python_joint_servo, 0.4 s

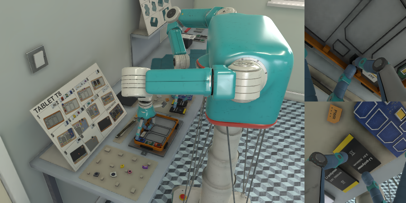R joints 68 54 -107 138 51 -68 -63, 235 -214 46, 0 0 -100, -98 18 0, 34, tips 0 -24 123, 96 0 109, 0 23 123, -97 0 108. L joints 87 17 -108 91 -94 55 -105, 371 21 31, -1 0 -100, -96 28 1, 3, tips 0 9 123, 95 0 109, 0 -8 123, -96 0 109. Torso joints 514. Base. Camera 195 958 837, 13 -81 -57, -99 -15 -1
right.servo_j([1.194, 0.946, -1.863, 2.400, 0.885, -1.180, -1.099])
right.gripper.move(0.034)
right.move_thumb(0.000, -0.024, 0.123)
right.move_index(0.096, 0.000, 0.109)
right.move_middle(0.000, 0.023, 0.123)
right.move_ring(-0.097, 0.000, 0.108)
left.servo_j([1.516, 0.299, -1.883, 1.580, -1.640, 0.956, -1.825])
left.gripper.move(0.003)
left.move_thumb(0.000, 0.009, 0.123)
left.move_index(0.095, 0.000, 0.109)
left.move_middle(0.000, -0.008, 0.123)
left.move_ring(-0.096, 0.000, 0.109)
torso.move(0.514)
base.move(0.000, 0.000, 0.000)

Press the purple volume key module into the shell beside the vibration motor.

right.servo_j([1.194, 0.945, -1.863, 2.400, 0.885, -1.180, -1.098])
right.move_middle(0.000, 0.024, 0.123)
left.servo_j([1.541, 0.356, -1.870, 1.652, -1.638, 0.968, -1.640])
left.gripper.move(0.004)
left.move_index(0.096, 0.000, 0.108)
left.move_middle(0.000, -0.010, 0.123)
